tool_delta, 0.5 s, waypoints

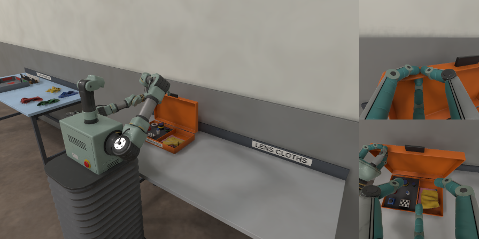R -118 587 1604, 35 69 63, 59 36 -73, 73, tips 0 -45 146, 39 22 146, -38 22 146. L -155 654 1856, 80 -4 60, 50 -51 -70, 5, tips 0 12 145, 9 -3 143, -9 -6 144. Base. Camera 966, 0 43 90, 100 -1 0

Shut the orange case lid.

R500500500500500500501t500500500i500500500m500500500 L488512436493508500495t500495498i493501497m508506496 B500500500
